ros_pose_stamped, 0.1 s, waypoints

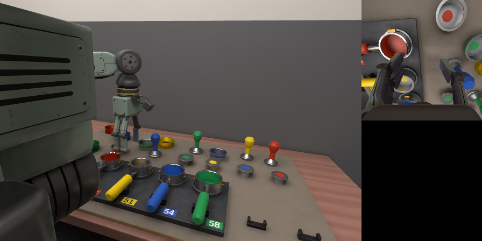R 591 98 92, -1 0 -100, 100 -7 0, 71. Base. Camera 78 -225 336, 92 27 -27, 30 -95 6
pose: {position: {x: 0.5911, y: 0.0977, z: 0.0921}, orientation: {x: -0.730, y: -0.684, z: 0.003, w: 0.001}}
gripper: {position: 0.0712}
base: {forward: 0.0000, left: 0.0000, turn_left: 0.000}

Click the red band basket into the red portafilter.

pose: {position: {x: 0.6455, y: 0.1679, z: 0.0837}, orientation: {x: -0.729, y: -0.685, z: -0.001, w: 0.002}}
base: {forward: 0.0001, left: 0.0000, turn_left: 0.000}
